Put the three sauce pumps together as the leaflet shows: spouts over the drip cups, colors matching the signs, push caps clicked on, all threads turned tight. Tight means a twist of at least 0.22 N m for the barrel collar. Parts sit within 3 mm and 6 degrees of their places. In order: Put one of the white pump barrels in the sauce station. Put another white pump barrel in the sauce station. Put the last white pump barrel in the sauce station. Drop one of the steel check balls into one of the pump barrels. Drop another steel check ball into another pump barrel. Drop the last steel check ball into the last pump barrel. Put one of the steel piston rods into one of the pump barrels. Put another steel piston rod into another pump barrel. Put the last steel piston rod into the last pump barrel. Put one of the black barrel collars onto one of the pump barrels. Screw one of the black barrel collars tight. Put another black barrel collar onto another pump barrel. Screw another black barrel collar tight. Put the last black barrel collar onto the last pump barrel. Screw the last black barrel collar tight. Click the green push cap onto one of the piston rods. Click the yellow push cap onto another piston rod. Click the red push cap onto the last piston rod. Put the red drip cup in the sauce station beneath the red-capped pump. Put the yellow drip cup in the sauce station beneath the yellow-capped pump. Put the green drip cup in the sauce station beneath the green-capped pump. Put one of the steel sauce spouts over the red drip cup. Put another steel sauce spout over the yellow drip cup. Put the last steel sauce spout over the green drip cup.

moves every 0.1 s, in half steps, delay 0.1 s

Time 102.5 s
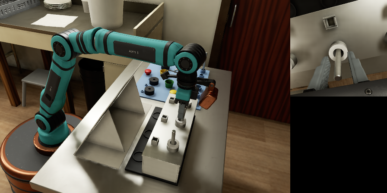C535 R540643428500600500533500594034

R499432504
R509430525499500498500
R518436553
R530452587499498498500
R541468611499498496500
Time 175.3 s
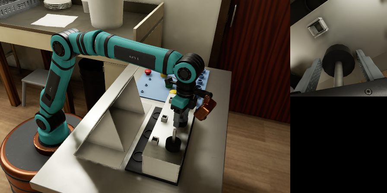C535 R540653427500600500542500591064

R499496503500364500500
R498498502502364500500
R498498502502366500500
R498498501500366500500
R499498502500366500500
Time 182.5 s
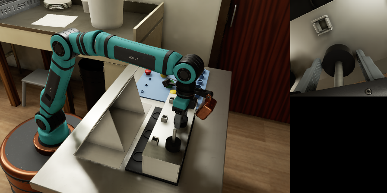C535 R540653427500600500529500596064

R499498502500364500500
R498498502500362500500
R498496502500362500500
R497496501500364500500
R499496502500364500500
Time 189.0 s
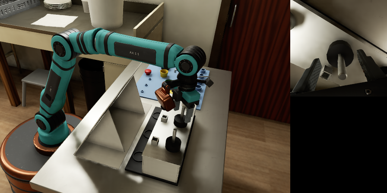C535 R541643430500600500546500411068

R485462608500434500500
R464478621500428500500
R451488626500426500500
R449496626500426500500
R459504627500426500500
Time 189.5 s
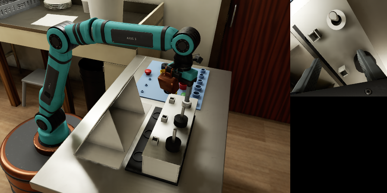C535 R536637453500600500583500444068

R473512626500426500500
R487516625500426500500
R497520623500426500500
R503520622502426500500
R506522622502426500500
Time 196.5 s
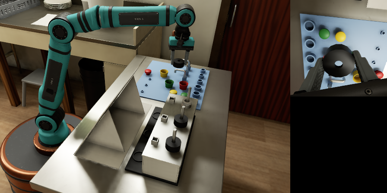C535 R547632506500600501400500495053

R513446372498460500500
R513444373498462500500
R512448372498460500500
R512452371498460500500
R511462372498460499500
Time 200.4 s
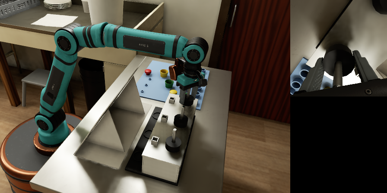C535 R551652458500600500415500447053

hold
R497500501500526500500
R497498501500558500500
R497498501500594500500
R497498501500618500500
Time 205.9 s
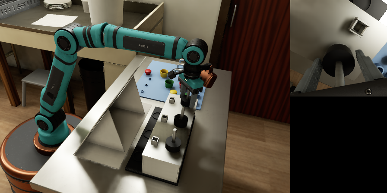C535 R551652458500600500434500575064

R499496502500364500500
R499498501500364500500
R498498501500368500500
R498498501500382500500
R498498500500402500500
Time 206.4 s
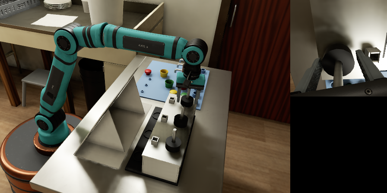C535 R551652458500600500400500497064

R498498500500430500500
R498498500500454500460
R499498502500476500460
R497496501500490500460
R497496501500498500490
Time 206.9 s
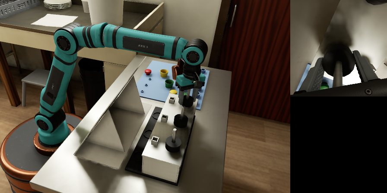C535 R551652458500600500407500463053

R497496501500500500490
R497496501500500500490
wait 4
R497498501500526500500
R497498501500556500500
R497498501500592500500
R498498501500614500500
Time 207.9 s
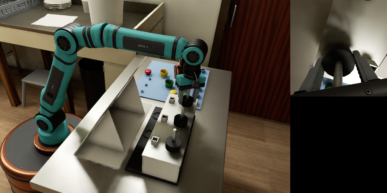C535 R551652458500600500400500497053

R498498502500628500500
R498498502500634500500
R498498501500636500500
R498498501500636500500
R498498501500636500500
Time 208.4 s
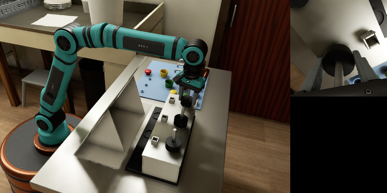C535 R551652458500600500435500576053

R499498502500636500500
R497498501500636500500
R497498501500636500500
R498498502500634500500
R498498502500634500500
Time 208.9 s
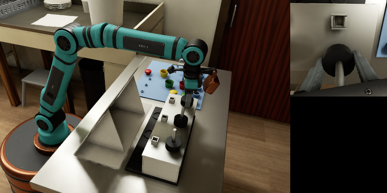C535 R551652458500600500529500596053

R498498501500636500500
R498498501500636500500
R498498501500636500500
R499498502500636500500
R497498501500636500500
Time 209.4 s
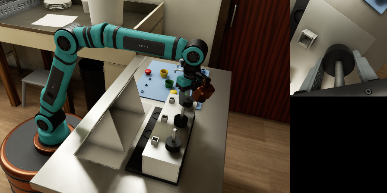C535 R551653458500600500596500528053

R498498501500636500500
R498498502500634500500
R498498502500634500500
R498500501500636500500
R498500501500634500500
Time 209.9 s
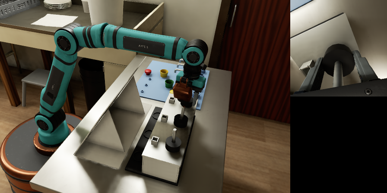C535 R551653458500600500575500434053

R498500501500618500500
R499498502500598500500
R497498501500570500500
R497498501500546500511
R498498501500524500500
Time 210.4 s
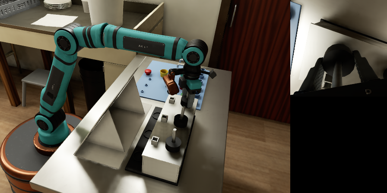C535 R551653458500600500515500401064

hold
hold
hold
hold
R498498500500474500500
R498496500500444500500
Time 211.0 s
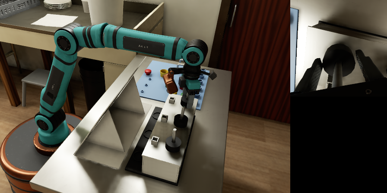C535 R551653458500600500516500401064

R498496500500410500500
R499496502500386500500
R499498502500372500500
R499498502500366500500
R499498501500364497500
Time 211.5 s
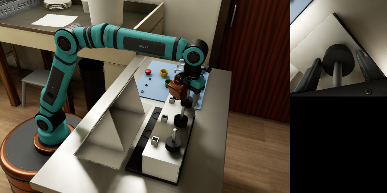C535 R551653458499600500582501443064

R497498502500364497500
R496496502499364498500
R498496500500366500500
R498498500500366500500
R498498500500364500500
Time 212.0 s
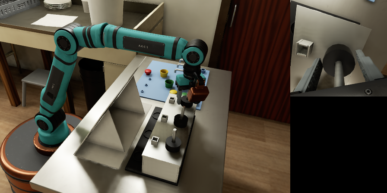C535 R551653458500600500592500538064

R497498501501364498500
R499496502501364498500
R499498501500366500500
R498498501500364500500
R498498501500364500500
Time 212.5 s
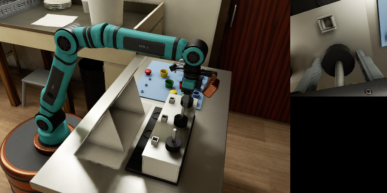C535 R551653458500600500518500598064

R498496500500364498500
R498496500500366498500
R498496501500366500500
R497498501500364500500
R499498502500364500500
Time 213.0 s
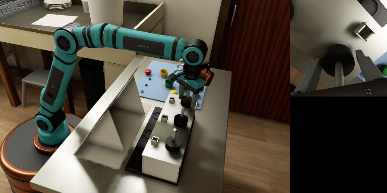C535 R551653458500600500427500568064

R499498501500364500500
R498498501500368500500
R498498501501382502500
R498498500500402502500
R498496500500430500500
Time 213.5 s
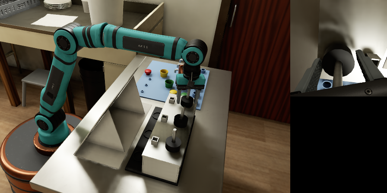C535 R551653458500600500403500477064

R498496500500454500460
R498496501500476500460
R499498502500490500460
R497498501500498500490
R497498501500500500490
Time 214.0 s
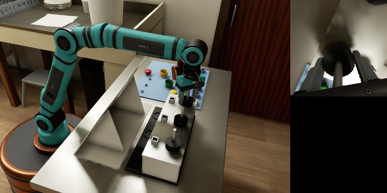C535 R551653458500600500407500463052

R497498501500500500490
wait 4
R497498501500526500500
R497498501500556500500
R497500501500592500500
R498500501500614500500
R498500502500628500500
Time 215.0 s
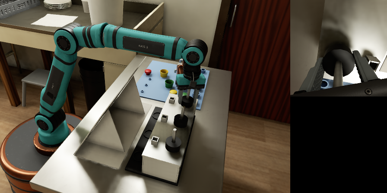C535 R551653458500600500401500516052

R498500500500634500500
R498500501500636500500
R498500501500636500500
R498500501500636500500
R499500502500636500500
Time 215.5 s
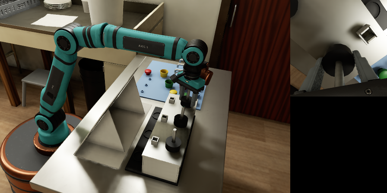C535 R551653458500600500451500587052

R497500501500636500500
R497500501500636500500
R498500502500636500500
R498500500500636500500
R498500501500636500500
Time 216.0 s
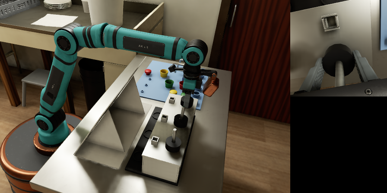C535 R551653458500600500547500588052

R498500501500636500500
R498500501500636500500
R499500502500636500500
R497500501500636500500
R498500501500636500500
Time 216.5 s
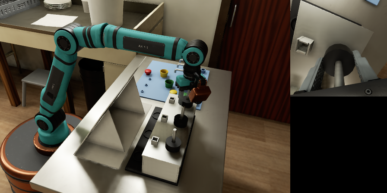C535 R551653458500600500600500508052

R498500502500636500500
R498500502500636500500
R498500501500636500500
R498500501500632500500
R498500501500618500500
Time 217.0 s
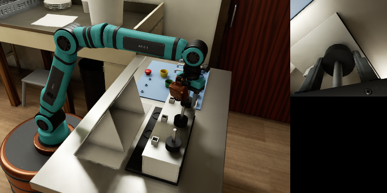C535 R551653458500600500561500421052

R499500502500598500500
R499500502500570500500
R497500501500546500511
R498500501500526500500
hold
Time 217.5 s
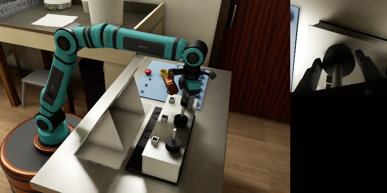C535 R551654458500600500514500401063

hold
hold
hold
R500496500500472500500
R498496500500440500500
R498496500500404500500
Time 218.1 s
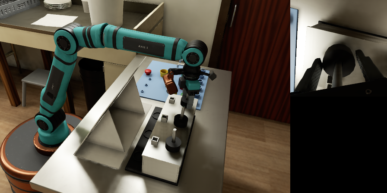C535 R551653458500600500520500402063

R498496501500382500500
R499496502500370500500
R499498502500366500500
R499498501499364499500
R497498502499364498500
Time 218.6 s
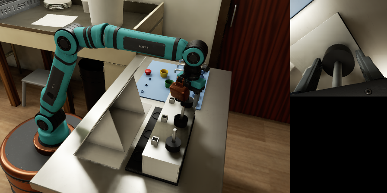C535 R551653458499600500588501453063

R496496502499364498500
R498498500500364500500
R498498500500362500500
R500498502500362500500
R497496501501362498500
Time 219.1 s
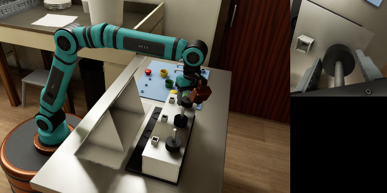C535 R551654458500600500581500559063

R499496502501364498500
R497498500500364500500
R498498501500364500500
R498498501500364500500
R498496500500364500500
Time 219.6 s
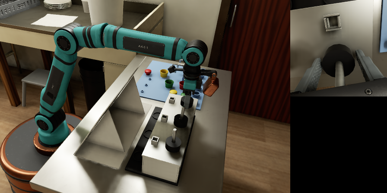C535 R551653458500600500493500600063

R498496500500364500500
R498498501500362500500
R499498502500362500500
R499498502500364500500
R498498501500364500500
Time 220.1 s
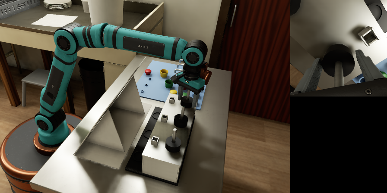C535 R551653458500600500417500556063

R498498501501364502500
R498498501501364502500
R498498500500378500500
R498496500500396500500
R498496501500424500500
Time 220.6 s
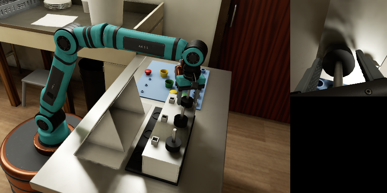C535 R551654458500600500407500464063

R499496502500450500460
R499498502500472500460
R497498500500488500460
R499498502500496500490
R499498502500500500490
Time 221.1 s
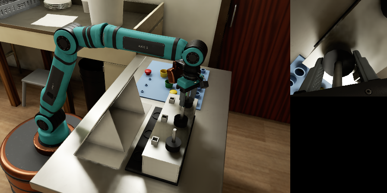C535 R551653458500600500422500437053

R499498502500500500490
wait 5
R499498502500528500500
R499498502500560500500
R499498502500594500500
R497498501500616500500
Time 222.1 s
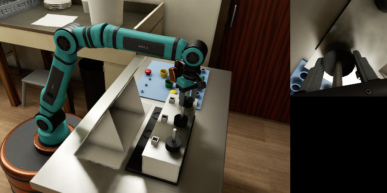C535 R551653458500600500408500461053

R497498501500630500500
R498500500500634500500
R498500500500636500500
R498500500500636500500
R498500501500636500500
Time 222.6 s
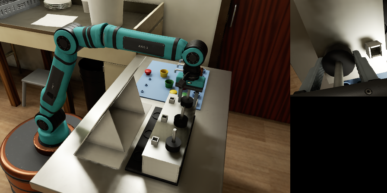C535 R551654458500600500422500563053

R498500501500636500500
R499500501500636500500
R497500501500636500500
R497500501500636500500
R498500502500636500500
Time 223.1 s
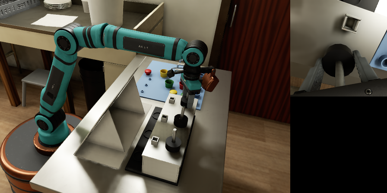C535 R551654458500600500501500600053

R498500502500636500500
R498500500500636500500
R498500501500636500500
R498500501500636500500
R499500501500636500500
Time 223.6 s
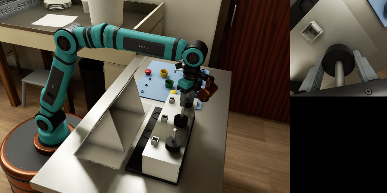C535 R551654458500600500585500553053

R497500501500636500500
R497500501500636500500
R498500502500636500500
R498500502500634500500
R499498502500620500500
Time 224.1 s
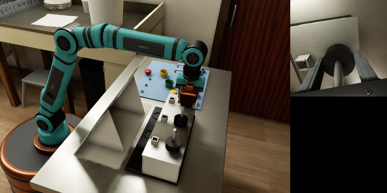C535 R551654458500600500586500449053

R498498501500602500500
R498498501500576500500
R497498500500554500500
R499498502500530500490
R499498502500518500490
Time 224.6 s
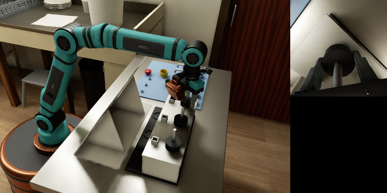C535 R551654458500600500558500419052

R499498502500510500490
hold
R497498500500508500500
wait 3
R497498501500506500516
hold
